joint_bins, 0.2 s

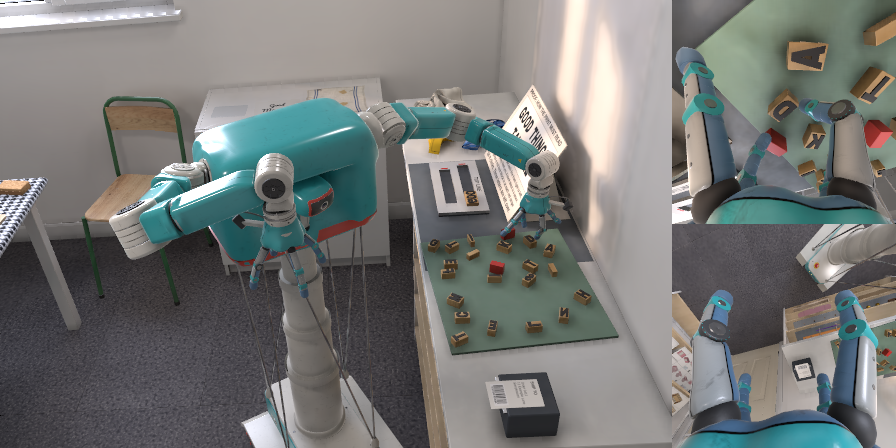R joints 99 53 -60 91 -72 110 154, 446 -184 439, -1 0 -100, 0 100 0, 126, tips 0 -73 123, 72 0 123, 0 72 123, -72 0 123. L joints -28 66 20 93 -106 84 -22, 213 647 61, -1 -7 -100, 99 -13 0, 48, tips 0 31 123, 92 0 112, 0 -31 123, -93 0 111. Torso joints 547. Base. Camera 1445 -520 1288, -74 33 -58, 46 89 -8

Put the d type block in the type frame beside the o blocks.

128 128 128 128 128 128 128 255 128 128 128 128 128 128 128 128 128 128 128 128 130 126 123 126 126 125 126 97 128 128 128 128 128 128 128 128 128 128 128 128 128 128 128 128
